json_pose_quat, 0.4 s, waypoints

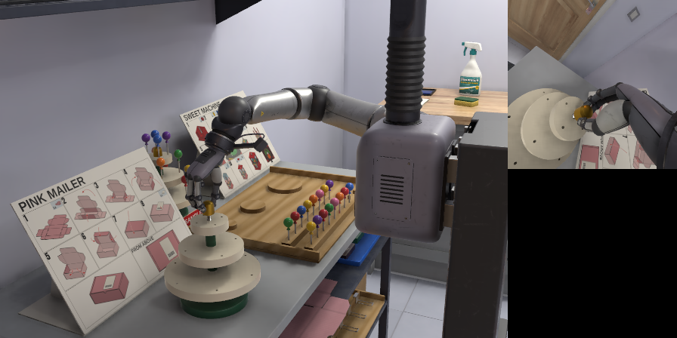R 427 90 227, 0 0 -100, 39 92 0, 17, tips 13 22 104, 20 53 105, 5 50 105, -9 36 47. Base. Camera -163 1025 676, 43 -84 -32, -90 -44 -3
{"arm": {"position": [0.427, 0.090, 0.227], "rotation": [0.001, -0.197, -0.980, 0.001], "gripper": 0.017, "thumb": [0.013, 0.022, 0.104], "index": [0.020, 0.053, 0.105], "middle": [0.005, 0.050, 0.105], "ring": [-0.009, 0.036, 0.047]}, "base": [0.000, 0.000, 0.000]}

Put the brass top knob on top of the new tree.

{"arm": {"position": [0.426, 0.090, 0.224], "gripper": 0.002, "thumb": [0.016, 0.039, 0.099], "index": [0.019, 0.042, 0.102], "middle": [0.005, 0.044, 0.103], "ring": [-0.009, 0.037, 0.046]}}
